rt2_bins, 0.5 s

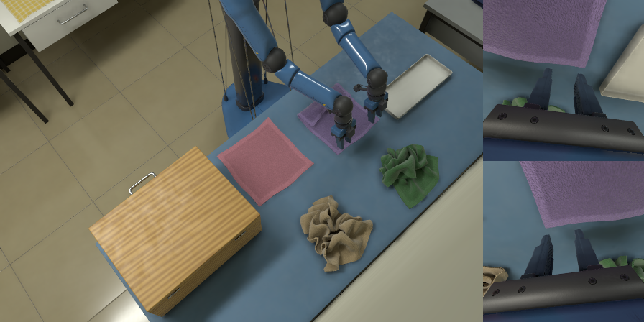R 645 -101 883, 24 0 -97, 1 100 0, 36. L 646 87 883, 24 0 -97, 0 100 0, 36. Base. Camera 1049 -875 2425, -37 23 -90, 65 76 -7

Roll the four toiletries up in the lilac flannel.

0 131 129 113 128 128 128 159 131 130 113 128 128 128 157 128 128 128
